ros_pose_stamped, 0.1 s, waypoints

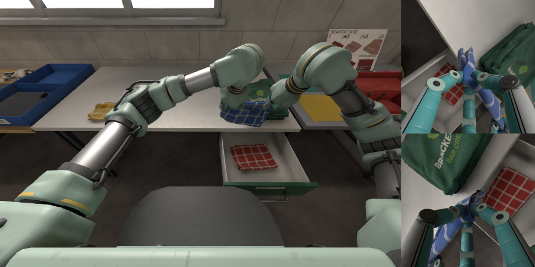R 544 -277 1006, 50 1 -87, -87 0 -50, 3, tips 0 -13 146, 8 4 147, -7 2 148. L 545 -119 1006, 50 -8 -86, 87 2 50, 4, tips 0 14 145, 7 -4 147, -8 -2 147. Base. Head 0 49. Camera 105 -2 1341, 66 0 -75, 0 -100 0
right_pose: {position: {x: 0.5440, y: -0.2772, z: 1.0056}, orientation: {x: -0.685, y: 0.682, z: -0.178, w: 0.186}}
right_gripper: {position: 0.0035}
right_thumb: {thumb_x: 0.0000, thumb_y: -0.0127, thumb_z: 0.1456}
right_index: {index_x: 0.0083, index_y: 0.0036, index_z: 0.1469}
right_middle: {middle_x: -0.0071, middle_y: 0.0023, middle_z: 0.1479}
left_pose: {position: {x: 0.5449, y: -0.1191, z: 1.0056}, orientation: {x: 0.683, y: 0.683, z: 0.153, w: 0.210}}
left_gripper: {position: 0.0042}
left_thumb: {thumb_x: 0.0000, thumb_y: 0.0140, thumb_z: 0.1452}
left_index: {index_x: 0.0075, index_y: -0.0037, index_z: 0.1467}
left_middle: {middle_x: -0.0077, middle_y: -0.0021, middle_z: 0.1471}
base: {forward: 0.0000, left: 0.0000, turn_left: 0.000}
head: {pan: 0.000, tilt: 0.849}

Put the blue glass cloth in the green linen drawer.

right_pose: {position: {x: 0.5340, y: -0.3241, z: 0.9988}, orientation: {x: -0.682, y: 0.680, z: -0.191, w: 0.191}}
right_gripper: {position: 0.0304}
right_thumb: {thumb_x: 0.0000, thumb_y: 0.0109, thumb_z: 0.1306}
right_index: {index_x: -0.0234, index_y: -0.0133, index_z: 0.1191}
right_middle: {middle_x: 0.0277, middle_y: -0.0155, middle_z: 0.1180}
left_pose: {position: {x: 0.5349, y: -0.1651, z: 0.9988}, orientation: {x: 0.682, y: 0.678, z: 0.155, w: 0.226}}
left_gripper: {position: 0.0266}
left_thumb: {thumb_x: 0.0000, thumb_y: -0.0081, thumb_z: 0.1322}
left_index: {index_x: -0.0228, index_y: 0.0132, index_z: 0.1201}
left_middle: {middle_x: 0.0251, middle_y: 0.0148, middle_z: 0.1192}
base: {forward: 0.0000, left: -0.0007, turn_left: 0.000}
head: {pan: 0.009, tilt: 0.847}
